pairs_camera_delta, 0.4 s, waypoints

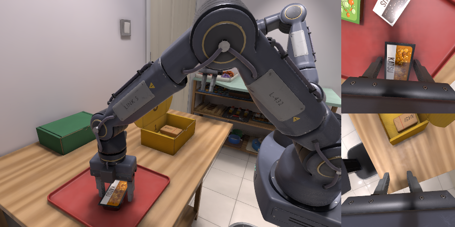R 179 -123 959, -17 97 15, -67 -23 71, 41. L -154 227 550, -4 92 38, 99 9 -12, 73. Base. Camera 1226, 4 -92 -38

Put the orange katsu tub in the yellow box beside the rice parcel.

R: position x=+0 y=+0 z=+0 | L: position x=+0 y=+0 z=+0 rotation rx=+0.3 ry=-0.1 rz=+0.3 grip=-4 | base forward=+0 left=+0 turn_left=+0.0
